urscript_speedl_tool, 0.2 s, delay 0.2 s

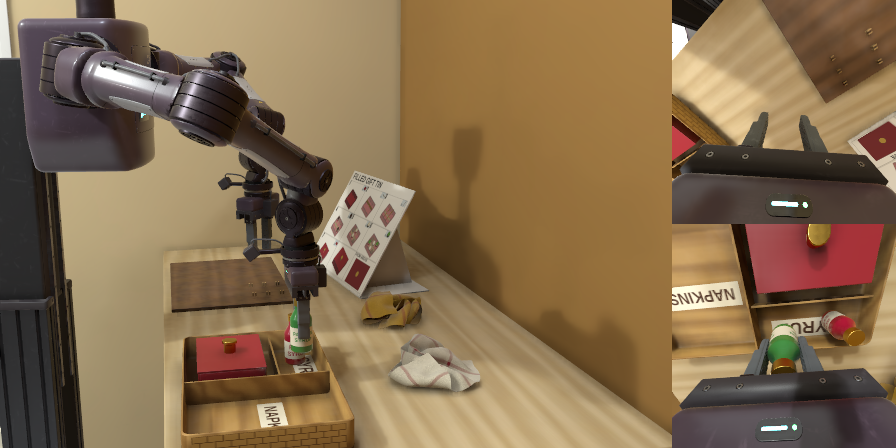R -67 464 1340, 0 100 0, -18 0 98, 39. L -180 407 1739, 0 100 0, 49 0 87, 45. Base. Camera 573, 0 20 98, 100 1 0

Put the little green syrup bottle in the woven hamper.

speedl(in_tool([0.000, -0.002, 0.003, 0.00, 0.00, 0.00]), a=5) # right
rq_move(176) # right
speedl(in_tool([-0.001, -0.001, 0.000, 0.00, 0.00, 0.00]), a=5) # left
rq_move(152) # left
set_base([0.000, 0.000, 0.00])
